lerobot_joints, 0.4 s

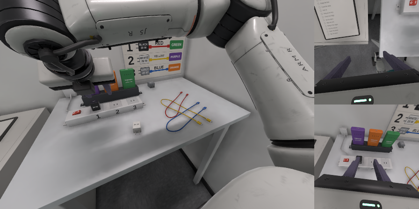R joints 129 16 -100 103 -99 88 96, 531 -49 122, 72 -14 -68, -20 -98 0, 54. L joints 139 51 -106 95 -57 110 -134, 400 280 136, 0 0 -100, 0 -100 0, 128. Torso joints 154. Base. Head -32 34. Camera 145 -47 292, 70 -44 -56, -53 -85 0
{"right_j1.pos": 129.5, "right_j2.pos": 15.8, "right_j3.pos": -100.3, "right_j4.pos": 102.9, "right_j5.pos": -99.4, "right_j6.pos": 87.8, "right_j7.pos": 96.5, "right_grip.pos": 42, "left_j1.pos": 138.7, "left_j2.pos": 50.7, "left_j3.pos": -105.8, "left_j4.pos": 95.1, "left_j5.pos": -57.4, "left_j6.pos": 109.5, "left_j7.pos": -134.2, "left_grip.pos": 100, "t1.pos": 154.2, "forward.pos": 0.0, "left.pos": 0.0, "turn_left.pos": 0.0, "pan.pos": -32.0, "tilt.pos": 34.0}

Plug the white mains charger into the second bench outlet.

{"right_j1.pos": 127.2, "right_j2.pos": 18.1, "right_j3.pos": -93.8, "right_j4.pos": 81.3, "right_j5.pos": -76.3, "right_j6.pos": 99.0, "right_j7.pos": 78.1, "right_grip.pos": 45, "left_j1.pos": 138.7, "left_j2.pos": 50.7, "left_j3.pos": -105.8, "left_j4.pos": 95.1, "left_j5.pos": -57.4, "left_j6.pos": 109.5, "left_j7.pos": -134.2, "left_grip.pos": 100, "t1.pos": 154.1, "forward.pos": 0.0, "left.pos": 0.0, "turn_left.pos": 0.0, "pan.pos": -32.1, "tilt.pos": 34.0}
